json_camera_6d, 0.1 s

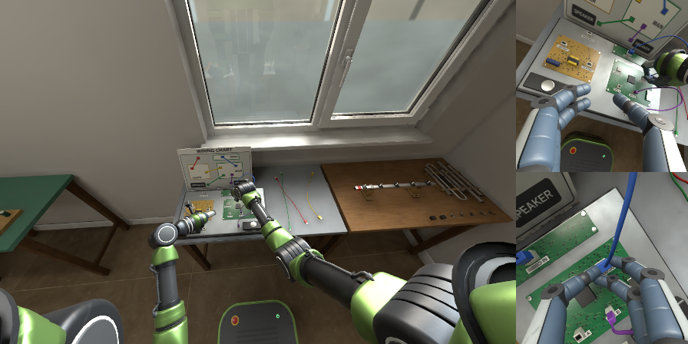R -68 157 992, 23 41 88, 90 26 -36, 0, tips 0 -9 142, 12 18 148, -12 -6 140. L -239 198 781, 1 6 100, 93 -36 2, 31, tips 0 24 145, 12 -24 147, -12 -23 146. Base. Camera 1668, 0 -67 -74
{"right": {"position": [-0.068, 0.157, 0.992], "rotation": [0.376, -0.874, 0.308, 0.897, 0.261, -0.355], "gripper": 0.000, "thumb": [0.000, -0.009, 0.142], "index": [0.012, 0.018, 0.148], "middle": [-0.012, -0.006, 0.140]}, "left": {"position": [-0.239, 0.198, 0.781], "rotation": [-0.361, -0.931, 0.061, 0.933, -0.360, 0.016], "gripper": 0.031, "thumb": [0.000, 0.024, 0.145], "index": [0.012, -0.024, 0.147], "middle": [-0.012, -0.023, 0.146]}, "base": [0.000, 0.000, 0.000]}

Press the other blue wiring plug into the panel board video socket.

{"right": {"position": [-0.071, 0.157, 0.995], "rotation": [0.377, -0.874, 0.308, 0.898, 0.262, -0.355], "gripper": 0.000, "thumb": [0.000, 0.015, 0.128], "index": [0.012, -0.012, 0.134], "middle": [-0.012, -0.014, 0.135]}, "left": {"position": [-0.239, 0.198, 0.781], "rotation": [-0.361, -0.931, 0.061, 0.933, -0.360, 0.016], "gripper": 0.031, "thumb": [0.000, 0.025, 0.146], "index": [0.012, -0.025, 0.147], "middle": [-0.012, -0.023, 0.146]}, "base": [0.000, 0.000, 0.000]}
